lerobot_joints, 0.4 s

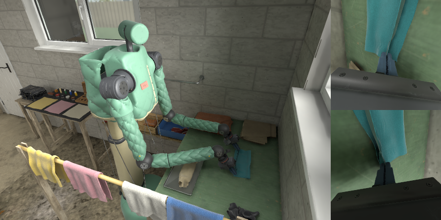R joints 10 1 -27 89 -13 -63 -60, 776 -14 825, 62 0 -79, 79 0 62, 2. L joints 4 10 -10 95 3 -60 -78, 773 242 827, 61 0 -79, -79 0 -61, 2. Torso joints 945. Base. Camera 758 -1065 1974, -35 77 -53, 92 38 -6
{"right_j1.pos": 9.6, "right_j2.pos": 1.1, "right_j3.pos": -26.5, "right_j4.pos": 89.2, "right_j5.pos": -13.0, "right_j6.pos": -63.1, "right_j7.pos": -59.8, "right_grip.pos": 2, "left_j1.pos": 4.4, "left_j2.pos": 9.9, "left_j3.pos": -10.1, "left_j4.pos": 95.1, "left_j5.pos": 2.9, "left_j6.pos": -60.2, "left_j7.pos": -77.9, "left_grip.pos": 2, "t1.pos": 944.9, "forward.pos": 0.0, "left.pos": 0.0, "turn_left.pos": 0.0}

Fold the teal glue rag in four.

{"right_j1.pos": 9.7, "right_j2.pos": 1.1, "right_j3.pos": -26.6, "right_j4.pos": 89.1, "right_j5.pos": -13.0, "right_j6.pos": -63.2, "right_j7.pos": -59.9, "right_grip.pos": 16, "left_j1.pos": 4.4, "left_j2.pos": 9.6, "left_j3.pos": -10.0, "left_j4.pos": 95.0, "left_j5.pos": 2.3, "left_j6.pos": -60.0, "left_j7.pos": -77.4, "left_grip.pos": 17, "t1.pos": 944.9, "forward.pos": 0.0, "left.pos": -0.1, "turn_left.pos": 0.0}
